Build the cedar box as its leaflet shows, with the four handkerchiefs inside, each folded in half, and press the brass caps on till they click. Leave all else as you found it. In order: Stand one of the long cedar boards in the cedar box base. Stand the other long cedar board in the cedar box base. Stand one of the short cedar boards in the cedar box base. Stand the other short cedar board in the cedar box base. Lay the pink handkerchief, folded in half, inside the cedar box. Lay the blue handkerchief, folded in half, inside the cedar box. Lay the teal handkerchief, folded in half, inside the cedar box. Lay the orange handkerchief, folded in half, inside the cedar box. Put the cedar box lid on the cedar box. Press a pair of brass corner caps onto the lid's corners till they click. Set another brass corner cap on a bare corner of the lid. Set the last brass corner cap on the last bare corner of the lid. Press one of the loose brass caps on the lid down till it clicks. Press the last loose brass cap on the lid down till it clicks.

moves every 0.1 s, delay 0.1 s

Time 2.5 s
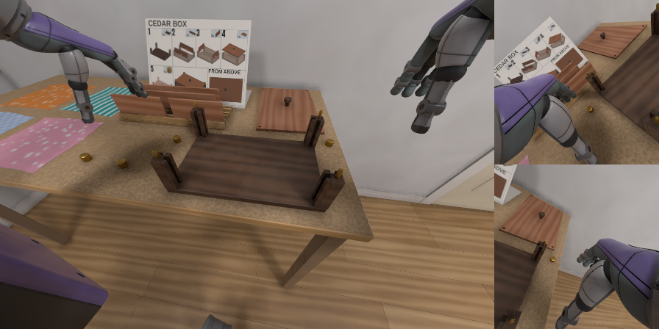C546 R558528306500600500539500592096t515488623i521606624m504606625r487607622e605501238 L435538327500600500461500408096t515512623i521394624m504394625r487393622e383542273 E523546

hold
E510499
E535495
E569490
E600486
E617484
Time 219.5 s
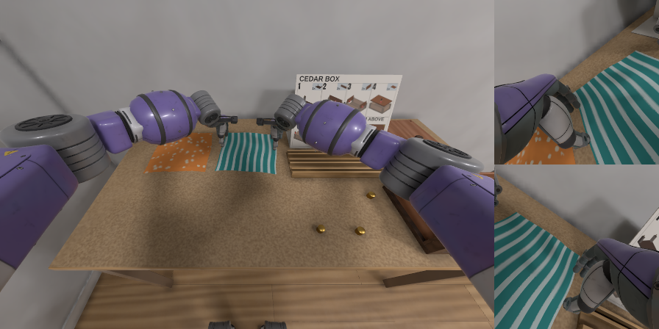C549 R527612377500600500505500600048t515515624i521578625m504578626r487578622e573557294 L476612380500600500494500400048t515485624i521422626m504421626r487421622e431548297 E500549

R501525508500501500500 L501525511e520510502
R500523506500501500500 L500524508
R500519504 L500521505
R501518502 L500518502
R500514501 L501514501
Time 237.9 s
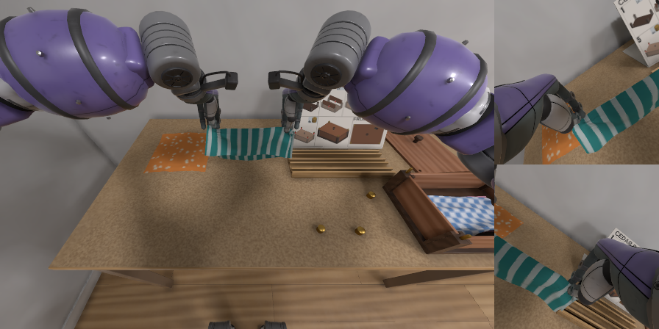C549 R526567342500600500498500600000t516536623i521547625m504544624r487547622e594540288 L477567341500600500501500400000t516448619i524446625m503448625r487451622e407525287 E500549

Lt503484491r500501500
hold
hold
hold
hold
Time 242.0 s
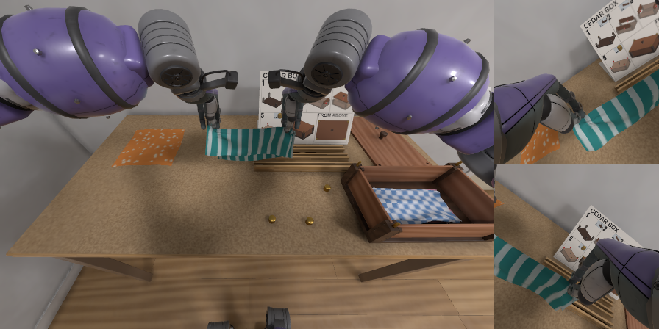C549 R526567342500600500498500600000t516536623i521547625m504544624r487547622e596540287 L477567341500600500501500400000t516448619i524446625m503448625r487452622e409525287 E500549

B492462500
B492462501
B492461501
B492460500
B491460500
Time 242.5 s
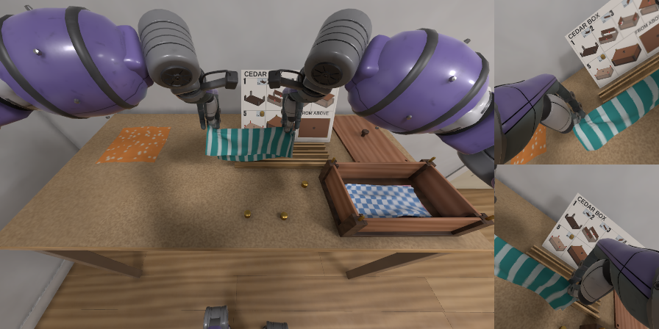C549 R526567342500600500498500600000t516536623i521547625m504544624r487547622e596540287 L477567341500600500501500400000t516448619i524446625m503448625r487452622e409525287 E500549

B491459501
B491459501
B492459501
B491458500
B491458500
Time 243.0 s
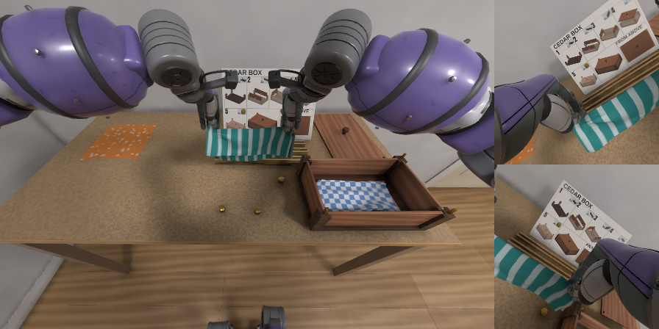C549 R526567342500600500498500600000t516536623i521547625m504544624r487547622e594540288 L477567341500600500501500400000t516448619i524446625m503448625r487452622e407525287 E500549

B491458501
B491459501
B491459501
B492459500
B492460500
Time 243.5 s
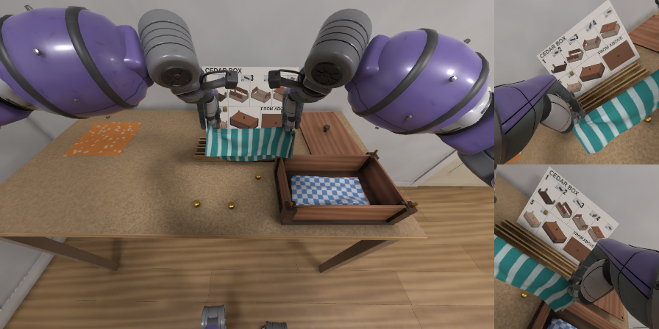C549 R526567342500600500498500600000t516536623i521547625m504544624r487547622e594540288 L477567341500600500501500400000t516448619i524446625m503448625r487452622e407525288 E500549

B492460500
B492462501
B492462501
B492462501
B492464500
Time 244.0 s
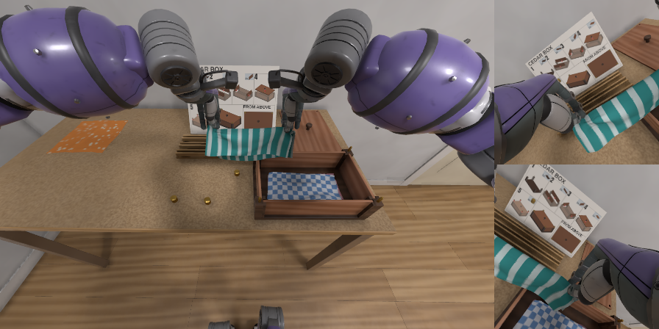C549 R526567342500600500498500600000t516536623i521547625m504544624r487547622e596540287 L477567341500600500501500400000t516448619i524446625m503448625r487452622e409525287 E500549

B492465500
B493467500
B493468501
B493469501
B494470501
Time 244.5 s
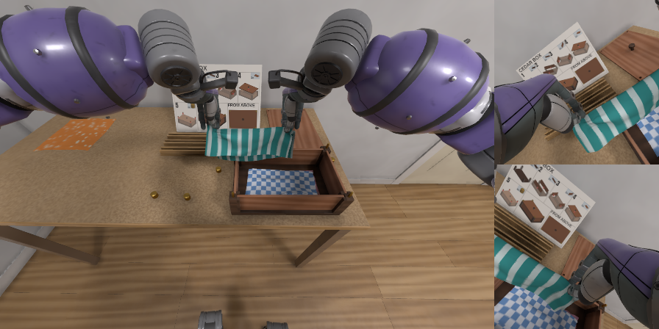C549 R526567342500600500498500600000t516536623i521547625m504544624r487547622e596540287 L477567341500600500501500400000t516448619i524446625m503448625r487452622e409525287 E500549

B494472500
B494473500
B495475500
B495477500
B496479500
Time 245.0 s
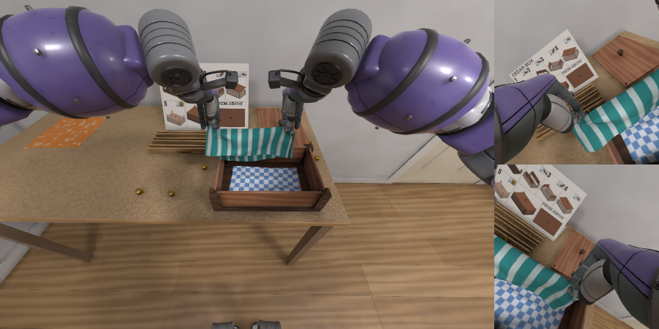C549 R526567342500600500498500600000t516536623i521547625m504544624r487547622e595540288 L477567341500600500501500400000t516448619i524446625m503448625r487452622e408525287 E500549

B496481501
B496483501
B496485500
B497487500
B498489500
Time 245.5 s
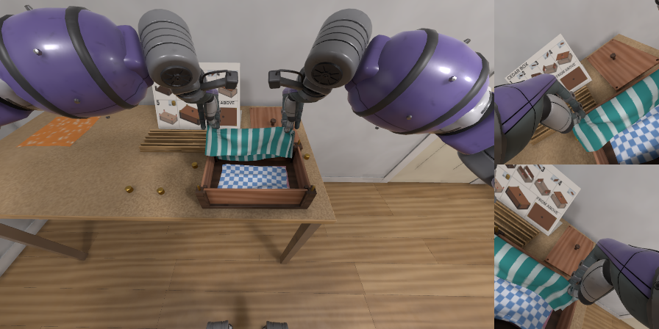C549 R526567342500600500498500600000t516536623i521547625m504544624r487547622e594540288 L477567341500600500501500400000t516448619i524446625m503448625r487452622e407525287 E500549

B498490500
B499492500
B499495500
hold
hold
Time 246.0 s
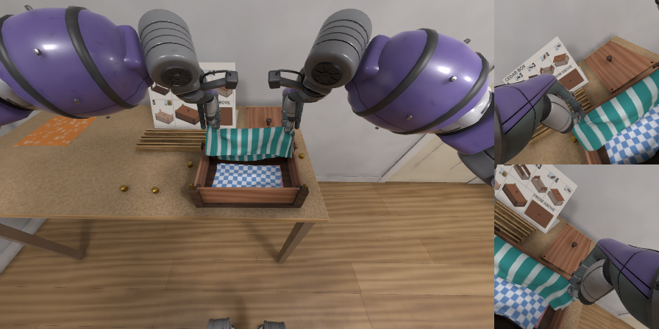C549 R526567342500600500498500600000t516536623i521547625m504544624r487547622e594540288 L477567341500600500501500400000t516448619i524446625m503448625r487452622e407525287 E500549

hold
hold
hold
hold
hold
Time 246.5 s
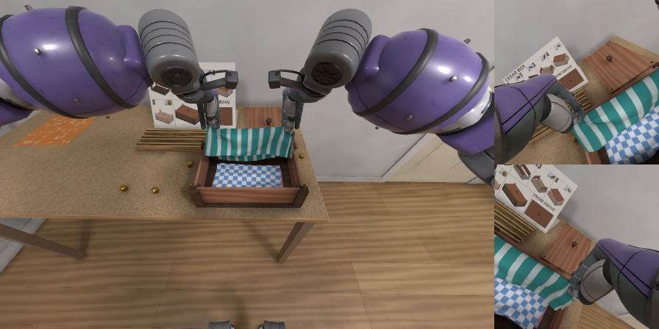C549 R526567342500600500498500600000t516536623i521547625m504544624r487547622e594540288 L477567341500600500501500400000t516448619i524446625m503448625r487452622e407525287 E500549

hold
hold
hold
hold
R500501497 L500501497
R500503494 L500502494
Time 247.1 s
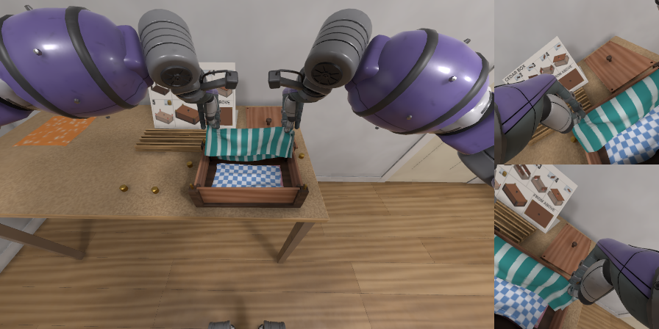C549 R526567342500600500498500600000t516536623i521547625m504544624r487547622e594540288 L477567341500600500501500400000t516448619i524446625m503448625r487452622e407525287 E500549

R500504490 L499504490
R499505486 L499506487
R498507482500501500500 L499507483
R499509480 L499508481500501500500
R499509480 L498509481
